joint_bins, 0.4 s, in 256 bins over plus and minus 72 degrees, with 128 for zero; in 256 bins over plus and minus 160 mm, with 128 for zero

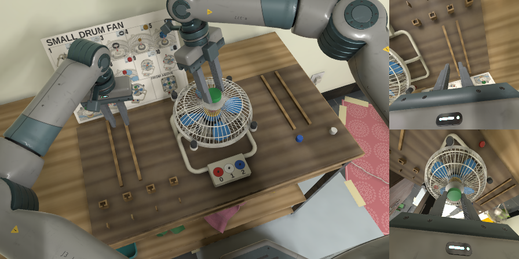R joints 108 -3 -102 59 -58 106 31, 601 54 227, -30 -17 -94, 51 -86 0, 45. L joints 96 48 -89 91 93 -95 -146, 653 328 150, 1 0 -100, 16 99 0, 28. Torso joints 631. Base. Camera 150 250 849, 49 -15 -86, -33 -94 -2

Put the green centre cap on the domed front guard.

127 128 128 128 128 127 128 69 128 128 128 128 128 128 128 55 128 128 128 128
